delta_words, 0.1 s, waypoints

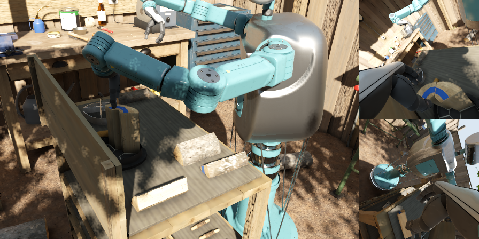R -117 380 1488, -27 91 -31, 78 2 -63, 61, tips 15 9 125, 21 84 125, 4 85 126. L -193 422 903, -1 100 4, 11 4 -99, 54, tips 15 -12 125, 21 -81 126, 4 -81 126. Base. Camera 620, 1 48 88, 100 -2 0

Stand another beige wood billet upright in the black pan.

R near 1 tipaway 0 open 1t500500500i500500501m500501500 L right 47 up 29 near 50 tipaway 2 ccw 6 open 6t500503500i500497500m500497500 B500500500
